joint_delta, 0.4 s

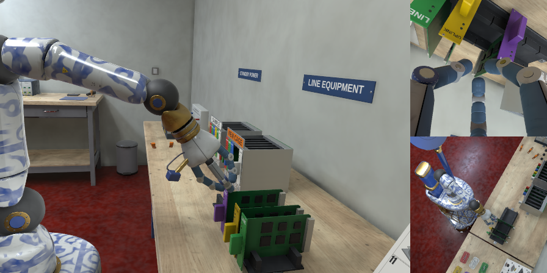R joints -18 -6 -31 112 9 36 -108, 529 -92 160, 62 -1 -79, 2 100 1, 18, tips 0 -17 147, 15 9 147, -15 8 147. Torso joints 418. Base. Camera 313 -689 432, 25 94 -25, 97 -24 5

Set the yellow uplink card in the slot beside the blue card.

R517523451466556539407499t500500500i500500500m500500500 B500500500
